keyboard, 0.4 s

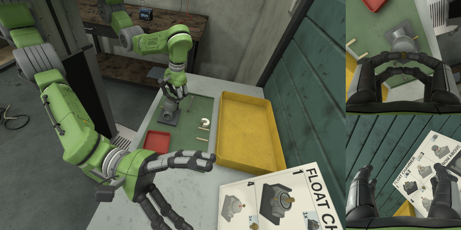R 57 298 86, 89 -11 -44, -18 80 -57, 126, tips 18 -74 147, 18 74 147, -18 74 147, -18 -74 147. L 35 472 551, 0 100 0, -71 0 70, 8, tips 18 12 130, 18 -12 130, -18 -6 130, -18 6 130. Base. Camera 591, 5 72 69, 100 -7 0

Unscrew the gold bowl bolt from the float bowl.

L> a14 w4 q46 x8
